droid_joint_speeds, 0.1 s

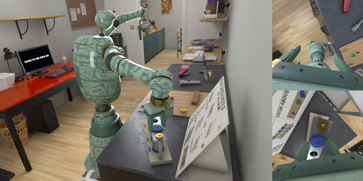R joints 82 115 -94 46 146 -111 52, 35 -780 135, -3 17 -99, -100 -6 2, 56. L joints 135 24 -100 85 164 -122 103, 474 110 368, 0 0 -100, 0 -100 0, 110. Torso joints 308. Base. Camera -294 -1334 569, 38 84 -38, 89 -44 -8

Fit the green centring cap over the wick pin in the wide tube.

[-0.39, 0.22, 0.57, 0.49, 0.14, -0.27, 0.37, 0.49, 0.00, -0.01, 0.00, -0.01, 0.00, 0.00, 0.00, 0.00, 0.000, 0.000, 0.000, 0.00]
